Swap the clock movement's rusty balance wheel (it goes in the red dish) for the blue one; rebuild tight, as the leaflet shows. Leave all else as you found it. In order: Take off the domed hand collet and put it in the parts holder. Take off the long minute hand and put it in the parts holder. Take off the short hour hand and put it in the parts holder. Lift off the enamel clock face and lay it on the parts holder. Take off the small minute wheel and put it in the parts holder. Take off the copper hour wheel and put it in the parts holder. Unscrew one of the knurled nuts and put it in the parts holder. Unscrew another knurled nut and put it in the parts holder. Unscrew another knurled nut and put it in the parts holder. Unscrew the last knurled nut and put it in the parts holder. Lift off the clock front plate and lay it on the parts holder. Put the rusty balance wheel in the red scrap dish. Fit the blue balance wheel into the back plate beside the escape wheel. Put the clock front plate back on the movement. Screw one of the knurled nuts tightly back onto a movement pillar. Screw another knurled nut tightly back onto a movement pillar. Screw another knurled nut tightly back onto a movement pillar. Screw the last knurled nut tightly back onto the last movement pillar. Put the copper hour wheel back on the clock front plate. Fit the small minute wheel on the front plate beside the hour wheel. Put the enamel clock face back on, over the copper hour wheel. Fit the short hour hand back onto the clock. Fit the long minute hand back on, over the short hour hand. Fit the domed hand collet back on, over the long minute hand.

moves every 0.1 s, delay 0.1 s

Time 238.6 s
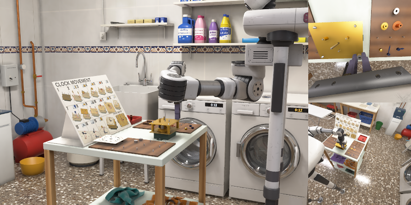C509 R529584648500600500542500591014e518538559

R501501499500562499500e501493500
R501501499500562500500
R501501499500559500510
R501501499499539500507
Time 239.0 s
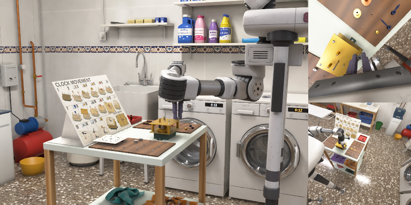C509 R529584648500600500596500527014e518538559

R501501499499512500500
R501501499499478499500
R500500500500453500500
R500500500500440500500
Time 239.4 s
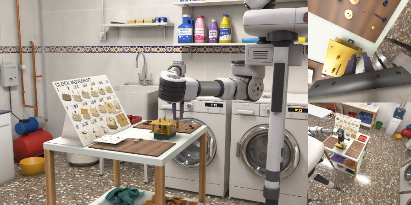C509 R529584647501600499590500544021e518537559

R500500500500438500500
R499500500500438500500
R499500500500438500500
R500500500500438500500
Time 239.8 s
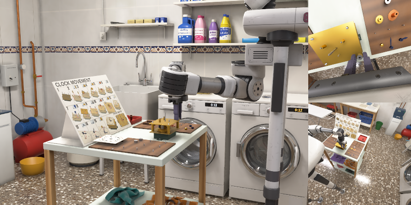C509 R529584647501600500513500599021e519531558

R500499501500438500500
R500499501500437500500
R500500500500437500500
R500500500500438500500
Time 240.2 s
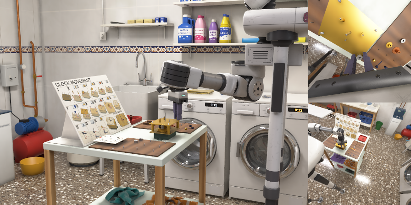C509 R529584647501600501431500573021e521523557

R500500500500438500500
R499500500500438501500
R500500500500438501500
R500500500500438500500e503491500
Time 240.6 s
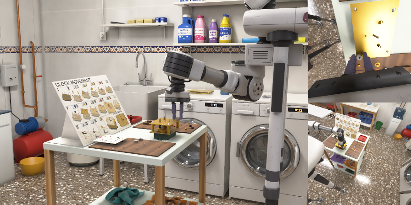C509 R529584648500600501400500493021e523514558

R500499500501438500500e502498499
R499500500501438500500e501500499
R500500500500438500500e499501500
R500500500500438500500e500498501
